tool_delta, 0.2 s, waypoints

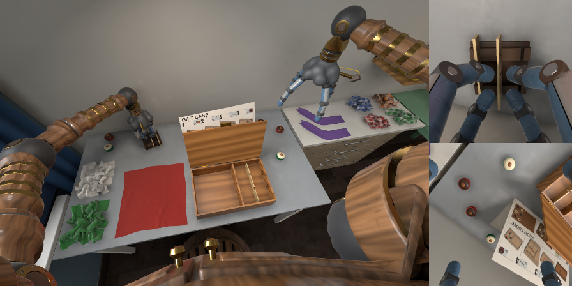R 387 496 561, 0 100 0, -98 0 -19, 195, tips 0 -110 179, 109 0 179, 0 109 179, -109 0 179. L -401 813 614, 1 100 -1, -31 -1 -95, 30, tips 0 25 179, 25 0 179, 0 -24 178, -24 0 179. Base. Camera 910, 0 83 56, 100 0 0

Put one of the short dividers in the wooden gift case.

R500500500 L498499510501499500501t500500500i500500500m501500500r500500500 B500500500
